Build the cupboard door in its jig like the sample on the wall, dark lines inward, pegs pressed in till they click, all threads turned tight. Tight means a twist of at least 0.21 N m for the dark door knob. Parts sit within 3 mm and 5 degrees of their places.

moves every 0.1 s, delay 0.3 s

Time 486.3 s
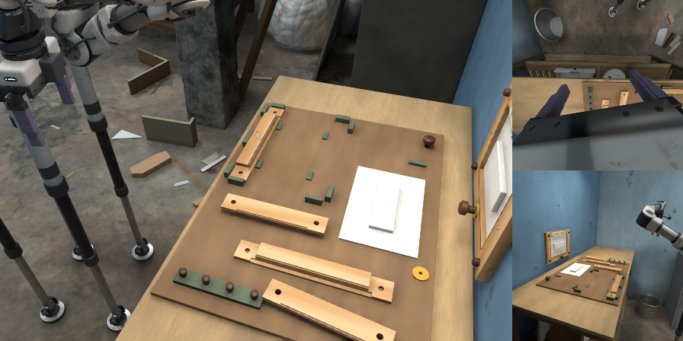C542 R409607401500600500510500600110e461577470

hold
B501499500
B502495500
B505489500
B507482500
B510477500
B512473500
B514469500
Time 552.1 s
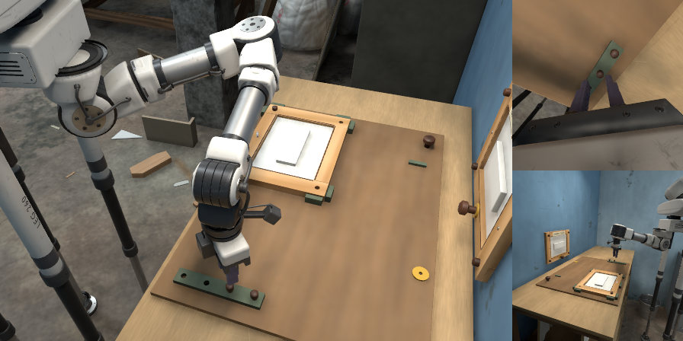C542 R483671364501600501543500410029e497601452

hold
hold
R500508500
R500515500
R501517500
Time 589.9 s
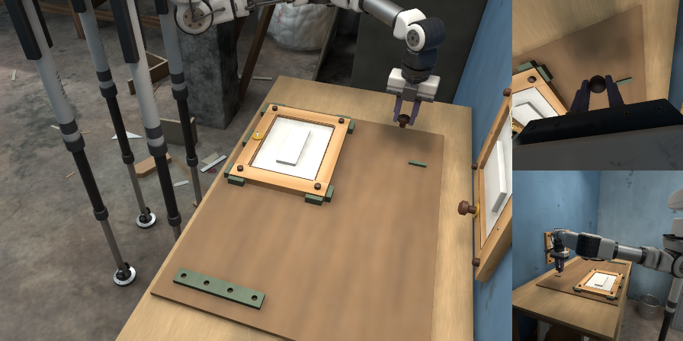C542 R583664474501600500589499454028e541604557

R436500503500511502500
R436500503500511502500
R436500503500512501500
R436500503500512501500e498497504
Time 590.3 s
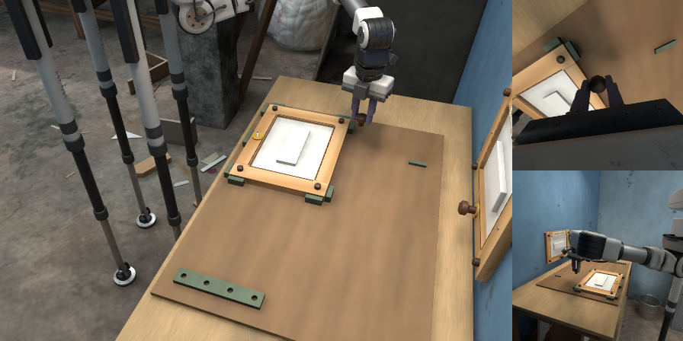C542 R557664476501600499579499439028e538601566

R437500503500511501500e500499500
R437500503500511501500e501498495
R437499503500512501500e502496490
R439500503500511501500e503497486
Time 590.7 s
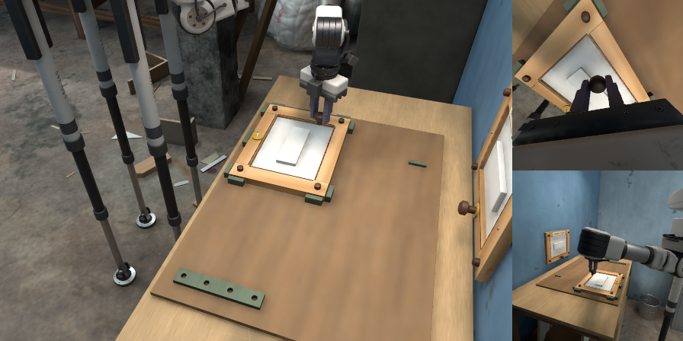C542 R530664478500600500569500427028e537599568

R448504502500509501500
R460509502500508501500
R475512501
R488511500500502500500
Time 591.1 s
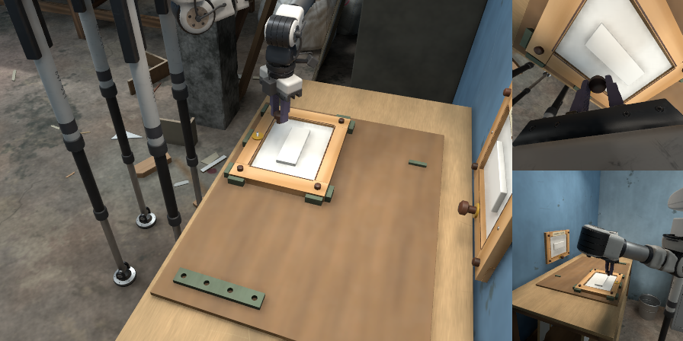C542 R505664479500600500556500417028e538598563

R496507500
hold
hold
hold
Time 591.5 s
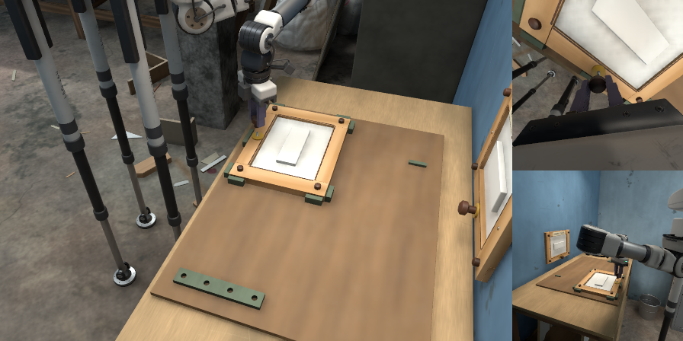C542 R496668480500600500551500414028e539598559

hold
R502505499500493500500
R503509498501487500500
R502509499501489500500
R500507499
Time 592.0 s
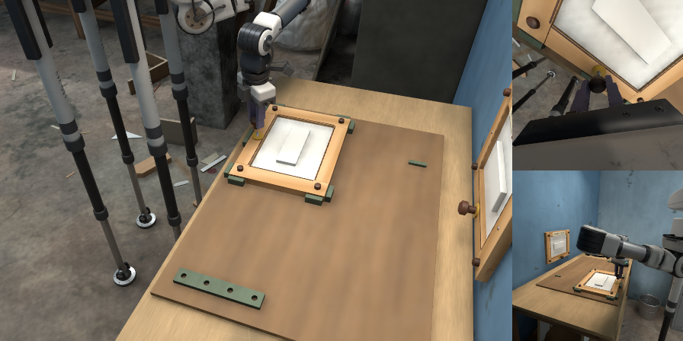C542 R496669480500600500554500416028e539599559

R500506500
R500505500
R500503500
hold
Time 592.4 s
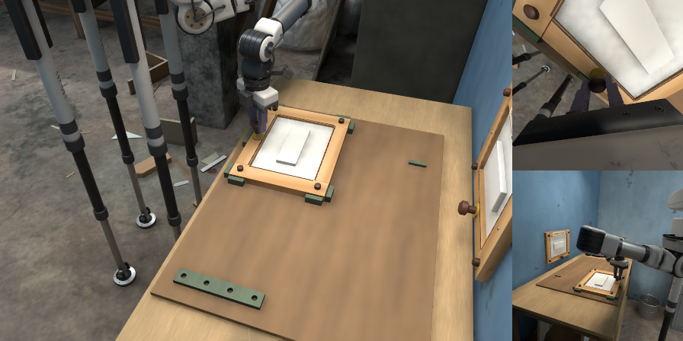C542 R497673479500600501562501422028e540599558

hold
R500501500500513500500
R500502500500529500500
R500502500499544500500
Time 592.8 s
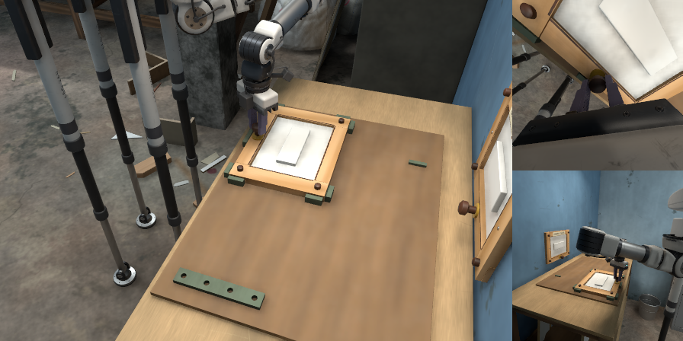C542 R497674479500600501561501421028e540600558

R500501500499553500500e502512502
R500501500500558500500
R500501500500560500500
R500501500499561500500
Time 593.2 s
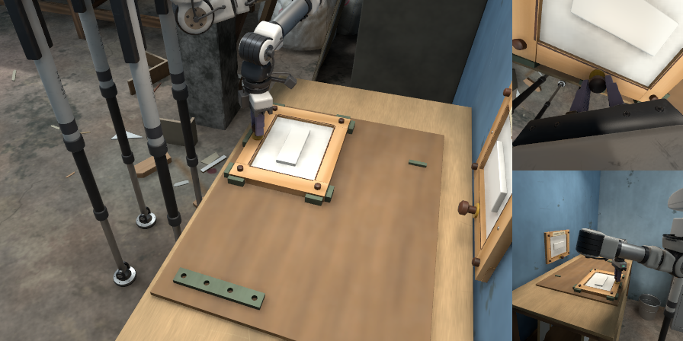C542 R497674479500600501510501400028e540603558

R500501500499560501500e501511502
R500501500500560501500
R500501500499560500500
R500501500499560500500
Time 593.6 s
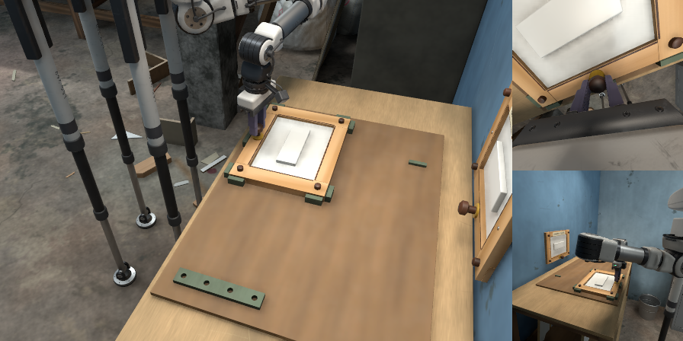C542 R497674480500600501430501428028e541606558

R500501500500560501500e501510500
R500501500500561501500
R500501500500561500500
R500501500500560500500
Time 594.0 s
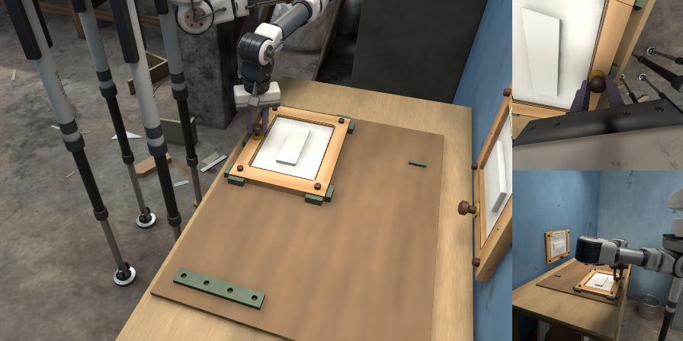C542 R497674480500600501400500507028e541609558

R500501500500560501500
R500501500500560501500e501510501
R500501500500560500500
R500501500500560500500
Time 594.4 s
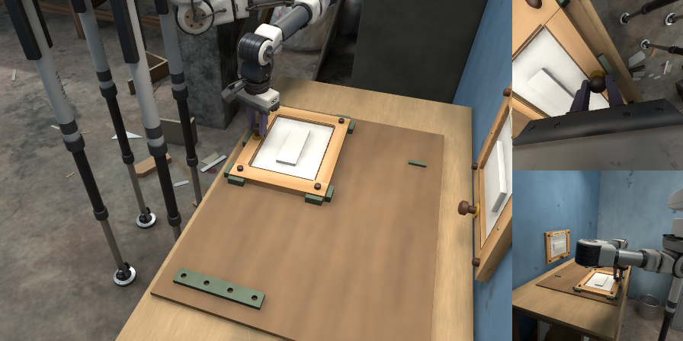C542 R497674480501600501441499581028e541611557

R500501500500560500500
R500501500500560500500
R500501500500560500500e501508502
R500501500500561500500
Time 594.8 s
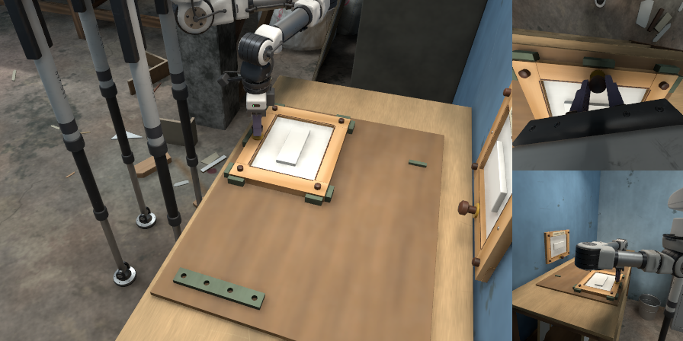C542 R497674480501600501523499597028e542613558

R500501500500561500500
R500501500500560500500
R500501500500558501510
R500501500500549501500e500506501
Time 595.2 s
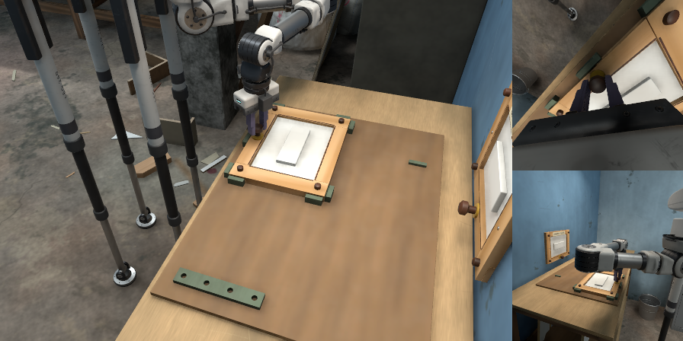C542 R497674480501600501594499535028e542616558

R500501500499535500500
R500501500499508500500
R500501500500481500500
R500500500500459500500
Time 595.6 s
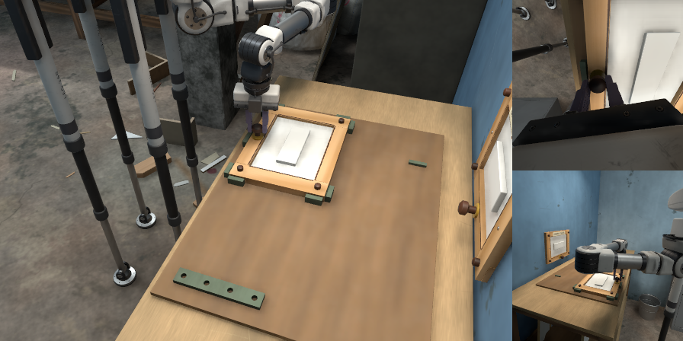C542 R497674480501600501597499477029e542617558

R500500499500446500500
R500500500500440501500
R500500500500440501500e500500501
R500500500501440500500
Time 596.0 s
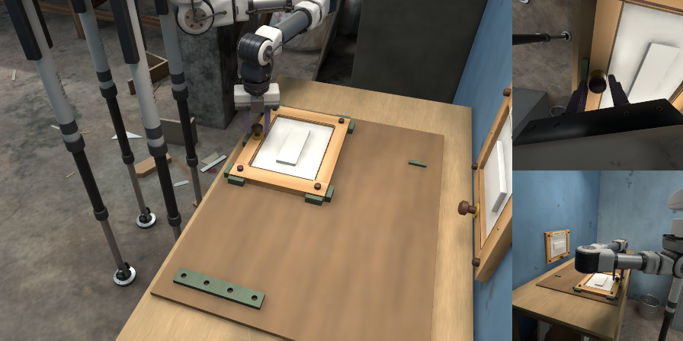C542 R497675479501600500597499525038e542616558

R500500500501440500500
R500500500500440500500
R500500500500440500500
R500500500500440500500
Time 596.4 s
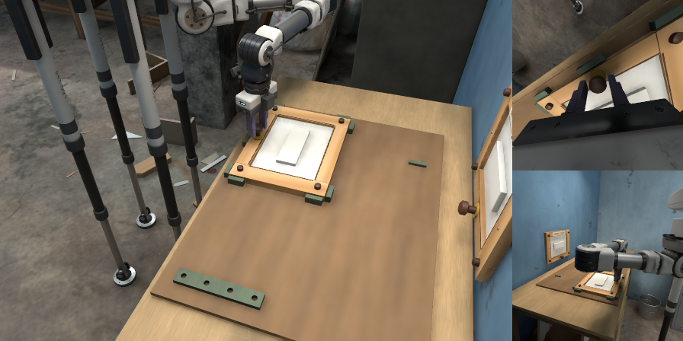C542 R497675479501600501543498590038e542615557

R500500500500440500500
R500500500500439500500
R500500500500439500500e500498501
R500500500500440500500
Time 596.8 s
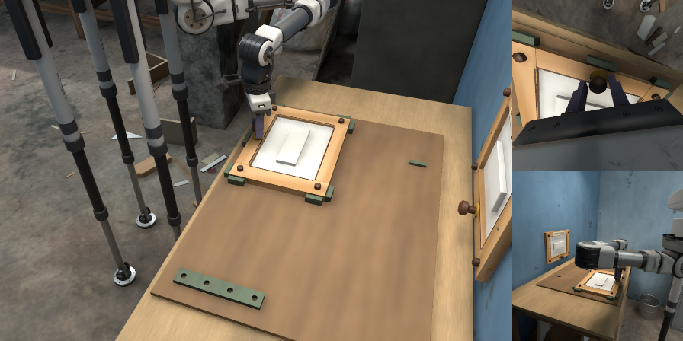C542 R497675479501600501449499586038e542612557

R500500500500440500500
R500500500500440500500
R500500500500440500500
R500500500500440500500
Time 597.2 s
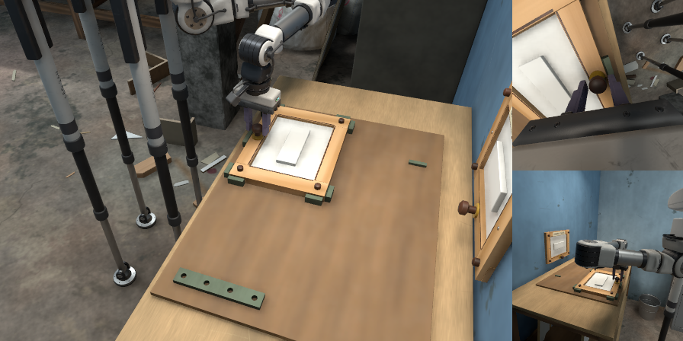C542 R497675479500600501404500527038e541610558

R500500500500440500500
R500500500500440501500
R500500500500440501500e499495502
R500500501501440500500
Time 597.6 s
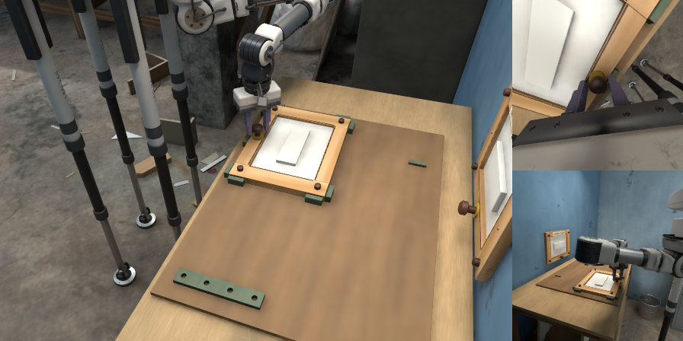C542 R497675479500600501417501444038e541607558

R500500500501440500500
R500500500501440500500
R500500500500441500476e498494498
R500500500500450500500
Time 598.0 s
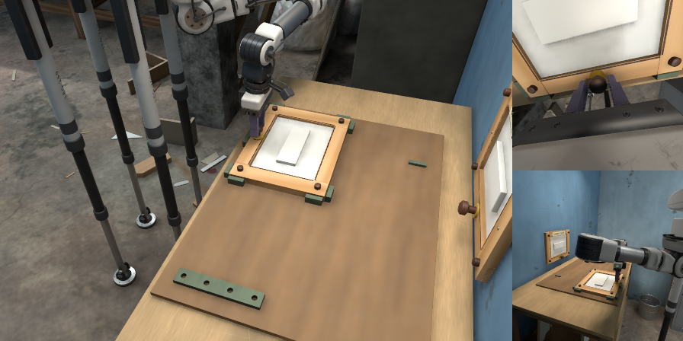C542 R497675480500600501489501401038e540604558

R500500500500463500500
R500500500500479500500
hold
hold
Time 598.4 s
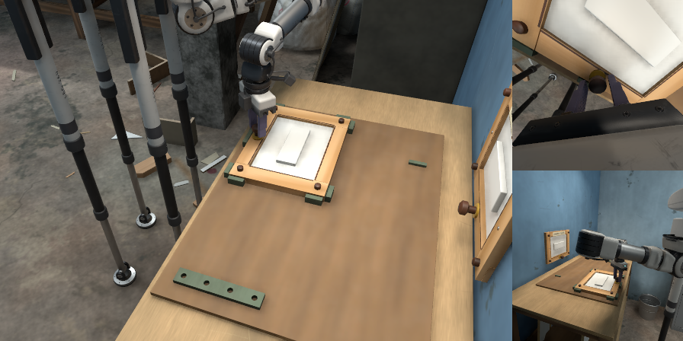C542 R497675479500600500557500418029e540601558

hold
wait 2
R500500500500513500500
R500500500500529500500
R500500500500544500500
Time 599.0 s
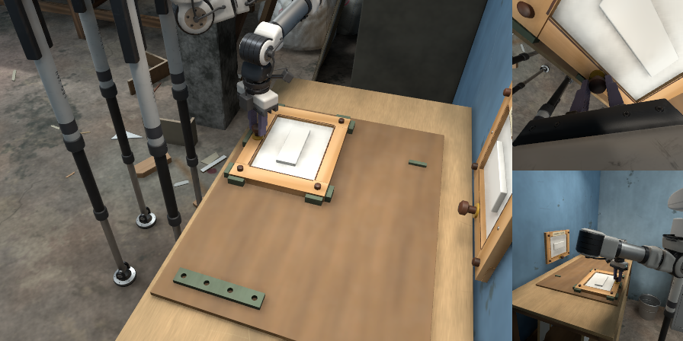C542 R497675479500600500562500422028e540601558

R500500500500554500500e502510500
R500500500500559500500
R500500500500560500500
R500500500499560500500
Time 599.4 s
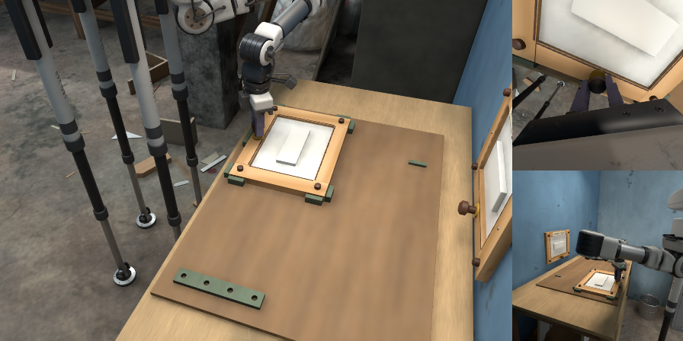C542 R497675479500600501499501400028e540603558

R500500500499560500500e501510501
R500500500499560500500
R500500500500560500500
R500500500500560500500
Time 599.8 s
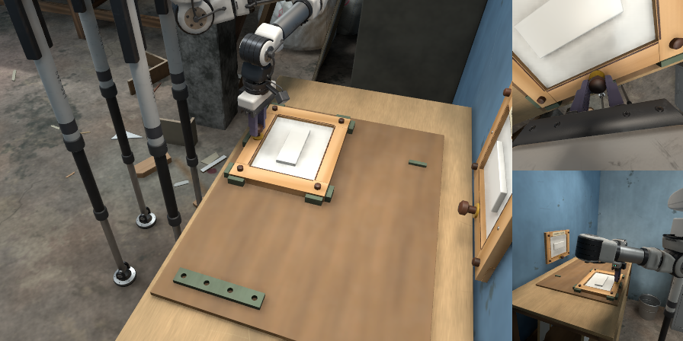C542 R497675480500600501431501428028e541607558

R500500500500561501500e501509501
R500500500500561501500
R500500500499560500500
R500500500499560500500
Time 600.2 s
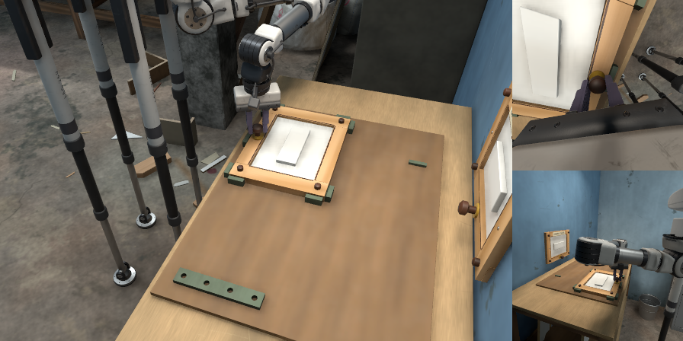C542 R497675480500600501400500507028e541609558

R500500500500560501500
R500500500500560500500e501509500
R500500500500560500500
R500500500500561500500
